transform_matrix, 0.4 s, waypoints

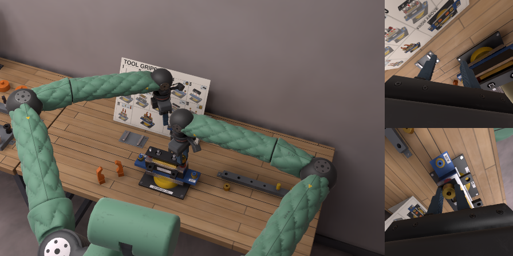R 654 113 173, 0 0 -100, -96 28 0, 26. L 812 262 189, 0 0 -100, -78 -63 -1, 52. Base. Camera -379 -325 1566, 63 24 -74, 36 -93 0
right matrix: -0.277 -0.961 -0.001 0.654 -0.961 0.277 0.000 0.113 0.000 0.001 -1.000 0.173; gripper: 0.026
left matrix: 0.630 -0.777 0.005 0.812 -0.777 -0.630 0.003 0.262 0.001 -0.005 -1.000 0.189; gripper: 0.052
base: 0.000 0.000 0.000

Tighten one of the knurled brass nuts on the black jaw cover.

right matrix: -0.778 -0.629 -0.002 0.653 -0.629 0.778 0.000 0.113 0.002 0.001 -1.000 0.173; gripper: 0.000
left matrix: 0.627 -0.779 0.004 0.811 -0.779 -0.627 0.005 0.262 -0.001 -0.007 -1.000 0.189
base: 0.000 0.000 0.001
